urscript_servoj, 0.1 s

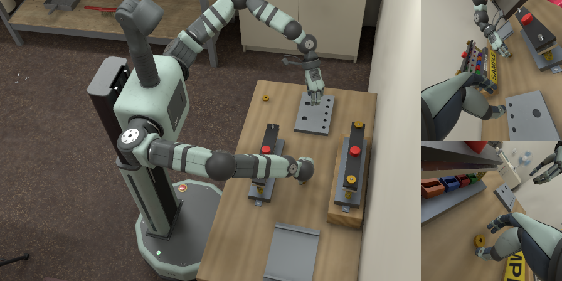R joints 102 13 45 65 12 -41 -99, 569 -30 42, 0 -1 -100, 0 100 -1, 44, tips 13 11 105, 20 68 105, 5 67 105, -8 34 55. L joints 131 42 31 89 18 -35 -86, 558 233 165, 0 0 -100, -50 86 0, 36, tips 12 -15 104, 21 -64 106, 6 -64 106, -8 -34 55. Torso joints 748. Base. Camera 685 -955 1461, -27 56 -78, 95 28 -13
servoj([1.7771, 0.2194, 0.7798, 1.1366, 0.2170, -0.7178, -1.7270]) # right
rq_move(115) # right
set_thumb([0.013, 0.011, 0.105]) # right
set_index([0.020, 0.068, 0.105]) # right
set_middle([0.005, 0.067, 0.105]) # right
set_ring([-0.008, 0.034, 0.055]) # right
servoj([2.2934, 0.7262, 0.5432, 1.5581, 0.3126, -0.6130, -1.5017]) # left
rq_move(141) # left
set_thumb([0.012, -0.015, 0.104]) # left
set_index([0.021, -0.064, 0.106]) # left
set_middle([0.006, -0.064, 0.106]) # left
set_ring([-0.008, -0.034, 0.055]) # left
set_torso([0.748])
set_base([0.000, 0.000, 0.0000])

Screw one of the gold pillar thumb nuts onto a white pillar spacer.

servoj([1.7764, 0.2178, 0.7788, 1.1313, 0.2175, -0.7232, -1.7264]) # right
set_middle([0.005, 0.068, 0.105]) # right
servoj([2.2919, 0.7254, 0.5435, 1.5559, 0.3121, -0.6142, -1.5017]) # left
set_ring([-0.008, -0.034, 0.056]) # left
set_base([0.000, 0.000, -0.0001])
